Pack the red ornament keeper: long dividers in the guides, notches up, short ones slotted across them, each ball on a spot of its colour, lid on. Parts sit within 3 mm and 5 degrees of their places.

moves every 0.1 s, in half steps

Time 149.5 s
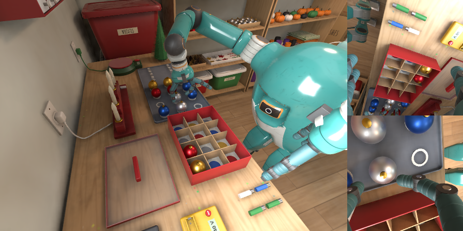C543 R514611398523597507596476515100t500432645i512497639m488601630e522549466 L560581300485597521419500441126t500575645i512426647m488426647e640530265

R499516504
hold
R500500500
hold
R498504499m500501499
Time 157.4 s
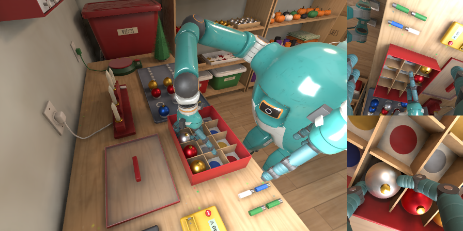C543 R514622344509599496580490440094t500438646i512497637m488601630e518548420 L560581300485597521419500441126t500575645i512426647m488426647e640530265

Ri500502501
R500502500
Ri500501501
hold
hold
Ri500500501
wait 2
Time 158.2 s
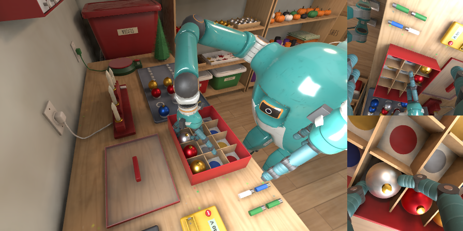C543 R514622344509599496580490440094t500438647i512498638m488601630e518548420 L560581300485597521419500441126t500575645i512426647m488426647e640530265

R500498500
R500496500
R500494500i500501500
R500492500t500499500
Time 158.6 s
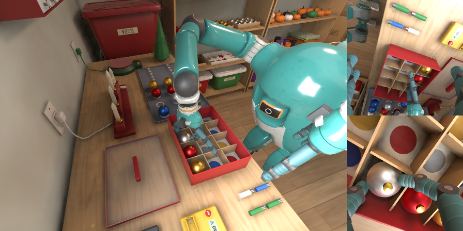C543 R514622345509599496580490440094t500439647i512499638m488601630e518548420 L560581300485597521419500441126t500575645i512426647m488426647e640530265

R500488500
R500482500i500499500
R500466500t500498500
R499452502e509476504
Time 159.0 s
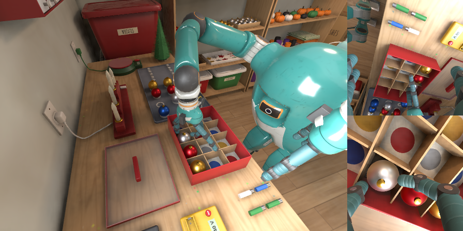C543 R514616345509599496580490441096t500437647i512498638m488601630e519546420 L560581300485597521419500441126t500575645i512426647m488426647e640530265

R491444516500498497500t500498499e508474516
R482446534500496497500t500498499
R469466564496492495500
R457488588496490492500t500499500
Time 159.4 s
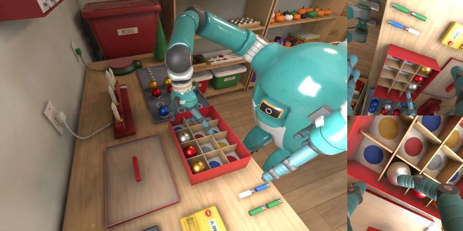C543 R510607352511599495581487443097t500435646i512498638m488601630e519542428 L560581300485597521419500441126t500575645i512426647m488426647e640530265

R451502598497490490500e489516584
R451502598499488492500e497512580
R453500597499488492500e501514576
R453504597496488492500e502518571
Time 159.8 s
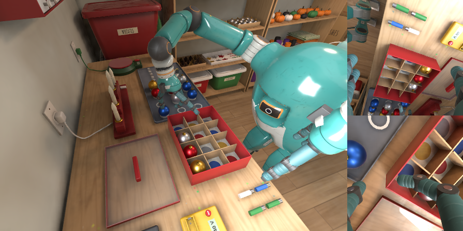C543 R500607373518598493585481451098t500434646i512498638m488601630e518546446 L560581300485597521419500441126t500575645i512426647m488426647e640530265

R457510588496490492500e503518560
R465520571498492493500e500522543
R480526540500494497500e499516522
R491526516
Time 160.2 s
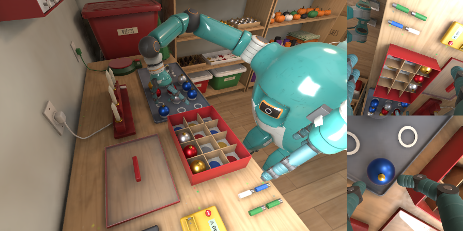C543 R492611388523597492587476457098t500434646i512498638m488601630e518550456 L560581300485597521419500441126t500575645i512426647m488426647e640530265

R498516503
hold
hold
hold
R500516500t500498500i500501502m500501499
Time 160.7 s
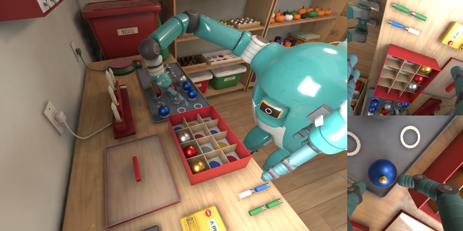C543 R492613388523597492587476457098t500434646i512498638m488601630e518551456 L560581300485597521419500441126t500575645i512426647m488426647e640530265

R498532499
R497536500501500498500t500498500
R500530500t500498500
R503522500t500497499
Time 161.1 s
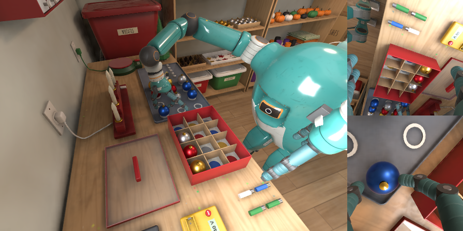C543 R492619388524597493587476457102t500431646i512499640m488602629e517554456 L560581300485597521419500441126t500575645i512426647m488426647e640530265

R503516500
Rt500497499
hold
R500500500t500499500
hold
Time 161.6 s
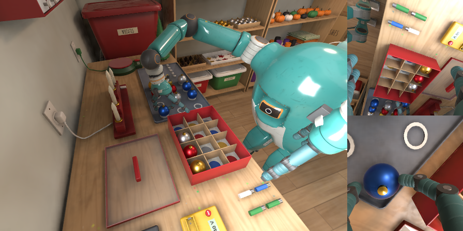C543 R492622388524597493587476457105t500428645i512499640m488602629e516555456 L560581300485597521419500441126t500575645i512426647m488426647e640530265

Rt500504500i500496497
hold
Ri500496497
Rt500505500i500497497
Rt500505500
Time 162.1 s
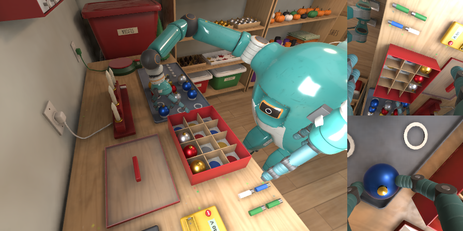C543 R492622388524597493587476457098t500433645i512495637m488602629e516555456 L560581300485597521419500441126t500575645i512426647m488426647e640530265

Rt500506500i500498498
Rt500507500i500498497
Rt500509501i500497497
Rt500511501i500495496
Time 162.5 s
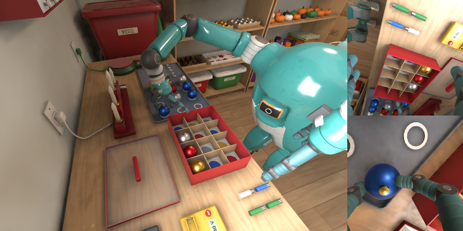C543 R492622388524597493587476457094t500438645i512496636m488602629e516555456 L560581300485597521419500441126t500575645i512426647m488426647e640530265

Rt500510502
Rt500508502i500494496
Rt500506502i500494496
hold
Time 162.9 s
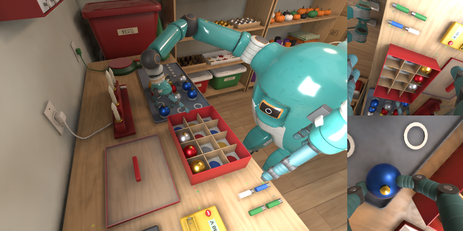C543 R492622388524597493587476457093t500439646i512497636m488602629e516555456 L560581300485597521419500441126t500575645i512426647m488426647e640530265

hold
R501492498
R501480498
R500468500
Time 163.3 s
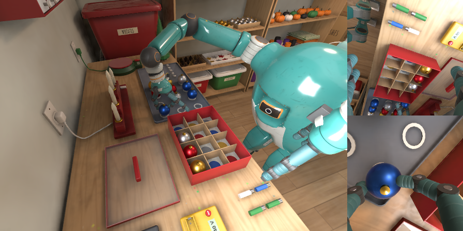C543 R492619388524597493587476457093t500439646i512497636m488602629e517554456 L560581300485597521419500441126t500575645i512426647m488426647e640530265

R500456500e507478498
R504436495e509470494
R509420484502502501500e511464488
R526434459504508505500e509462474
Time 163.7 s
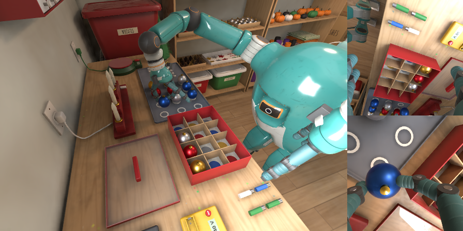C543 R493607386523597493587476456093t500439646i512497636m488602629e518548455 L560581300485597521419500441126t500575645i512426647m488426647e640530265

R542460434504512511500e506466462
R552480417506514512500e504470448
R553494412504516511500e504474441
R547502420504514511500e506478442
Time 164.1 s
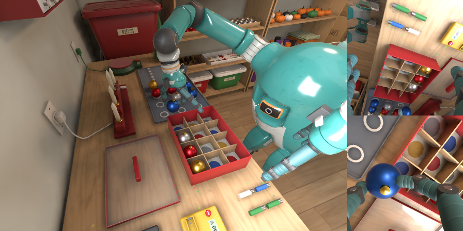C543 R505602368514599495582486445093t500439646i512497636m488602629e519541444 L560581300485597521419500441126t500575645i512426647m488426647e640529265

R542504434503512510500e507480448
R526510459501508506500e502492467
R513518480
R504516495
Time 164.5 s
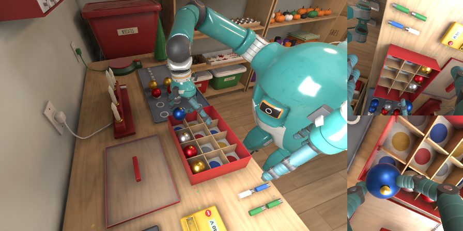C543 R509604361510599496580490441093t500439646i512497636m488602629e520540436 L560581300485597521419500441126t500575645i512426647m488426647e640530265

hold
hold
hold
R497516500500502500500
R496534499503502500500
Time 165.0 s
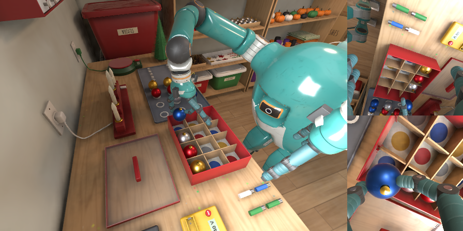C543 R509605361510599495580489441093t500439646i512497636m488602629e520540436 L560581300485597521419500441126t500575645i512426647m488426647e640530265

R496548499503502500500
R498550499503502500500
R500550500
R500546500500500500500e494514495
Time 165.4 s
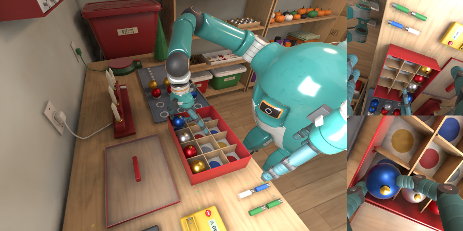C543 R509616361510599498579490440093t500439646i512497636m488602629e517545435 L560581300485597521419500441126t500575645i512426647m488426647e640530265

R500534500
R500522500
R500518500
R500514500
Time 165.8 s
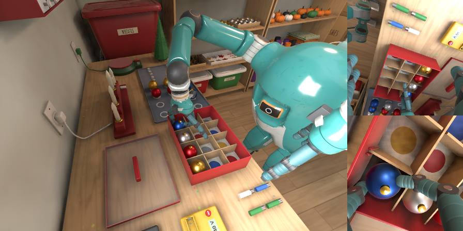C543 R509621361510599497579490440093t500439646i512497636m488602629e517547434 L560581300485597521419500441126t500575645i512426647m488426647e640529265

R500508500
R500502500
hold
hold
Rt500501500i500499499m500499501
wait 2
Ri500501501
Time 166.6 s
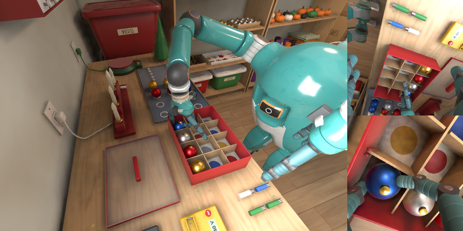C543 R509623361510599497579490440094t500438646i512497636m488601630e516548434 L560581300485597521419500441126t500575645i512426647m488426647e640529265

hold
hold
hold
hold
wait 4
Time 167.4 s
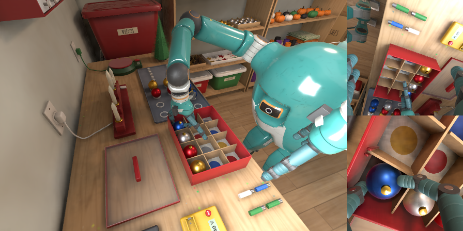C543 R509623361510599497579490440094t500438646i512498637m488601630e516548434 L560581300485597521419500441126t500575645i512426647m488426647e640529265

Ri500502501
hold
hold
hold
